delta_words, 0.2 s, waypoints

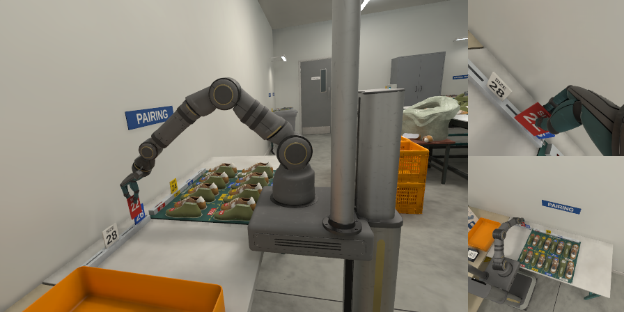R -396 333 795, 0 100 1, -96 -1 26, 1, tips 13 32 105, 17 44 106, 4 45 105. Base. Camera 464, -2 24 97, 100 9 0

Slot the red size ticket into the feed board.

R right 15 up 1 away 49 tipaway 2 close 1t501506498i500496498m500498499
